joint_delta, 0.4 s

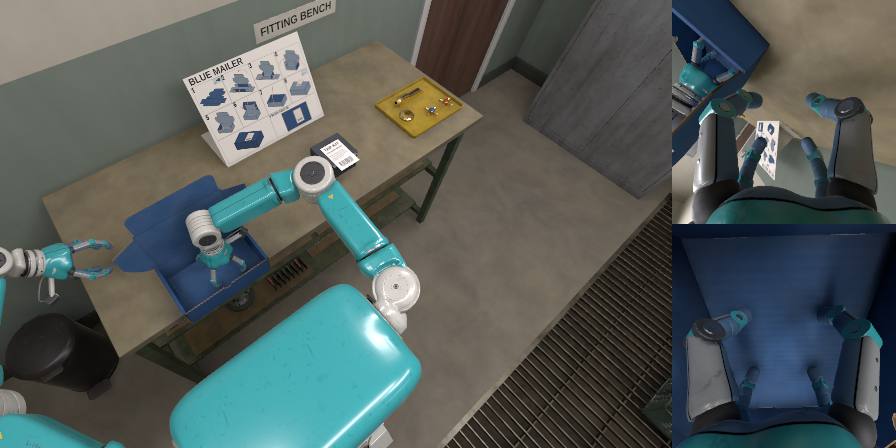R joints 99 30 -88 89 99 -76 -57, 450 -27 855, 0 1 -100, -70 71 1, 90, tips 0 -52 123, 53 0 122, 0 51 123, -53 0 123. L joints 85 55 -69 61 -46 76 109, 594 207 974, 0 -71 -71, 0 71 -71, 65, tips 0 39 123, 39 0 123, 0 -39 123, -39 0 123. Torso joints 355. Base. Camera -70 19 1820, 39 -35 -85, -63 -78 3

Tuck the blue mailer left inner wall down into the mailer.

R490502493507489512503505t500498500i503500501m500503500r504500500 L507473490545484440555499t500500500i500500500m500500500r500500500 B500500500
